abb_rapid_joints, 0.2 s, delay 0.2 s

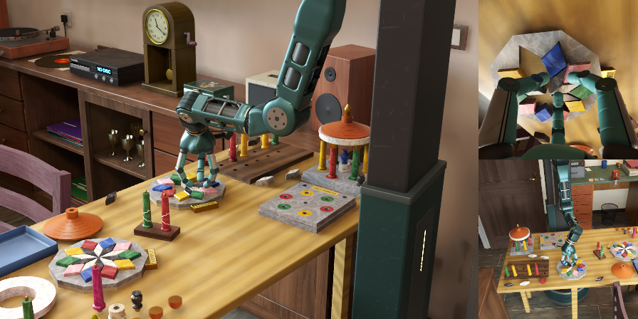R joints -2 9 82 -37 -76 -111, 465 -54 881, 0 0 -100, -44 90 0, 33, tips 0 -25 152, 22 13 152, -21 12 152. Torso joints 834. Base. Camera -544 1320 1615, 50 -78 -37, -84 -54 0
MoveAbsJ [-1.7,9.5,82.5,-37.2,-75.9,-110.6], vmax, fine, tool0;
g_MoveTo 32.8;
Set_thumb [0.0,-24.5,152.2];
Set_index [21.9,12.7,151.9];
Set_middle [-21.0,12.1,151.9];
Set_torso [834.1];
Set_base [0.0,0.0,0.0];

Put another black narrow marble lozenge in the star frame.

MoveAbsJ [-1.7,9.5,94.5,-37.6,-88.8,-113.4], vmax, fine, tool0;
g_MoveTo 40.8;
Set_thumb [0.0,-27.7,152.1];
Set_index [24.3,14.2,152.5];
Set_middle [-24.9,14.8,152.4];
Set_base [-0.1,0.0,0.0];
